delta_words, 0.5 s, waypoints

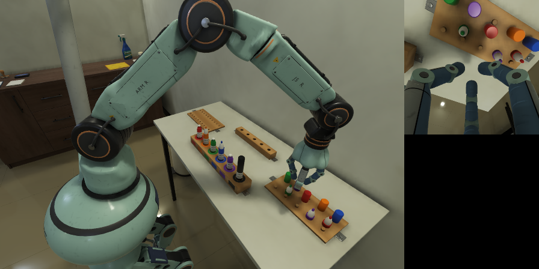R 297 477 414, -1 100 1, 44 1 -90, 24, tips 0 -20 147, 17 10 147, -17 10 146. Base. Camera 609, -1 58 82, 100 2 0

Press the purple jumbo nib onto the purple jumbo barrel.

R right 44 down 52 near 48 tipaway 0 open 1t500500500i500500500m500500501 B500500500
